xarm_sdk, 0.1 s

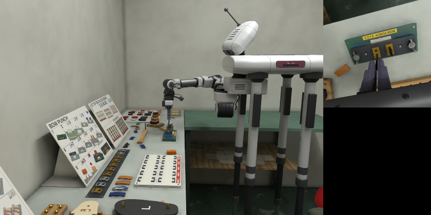R 574 -192 127, 0 0 -100, 0 100 0, 5. Base. Camera 481 1518 516, 8 -98 -18, -100 -8 -1
arm.set_servo_cartesian([574.5, -192.4, 127.0, 179.9, 0.2, -180.0])
arm.set_gripper_position(36)
base.move(0.0, 0.0, 0.0)

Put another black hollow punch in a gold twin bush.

arm.set_servo_cartesian([575.0, -193.3, 123.0, 179.9, 0.2, -180.0])
arm.set_gripper_position(0)
base.move(0.1, 0.1, 0.0)
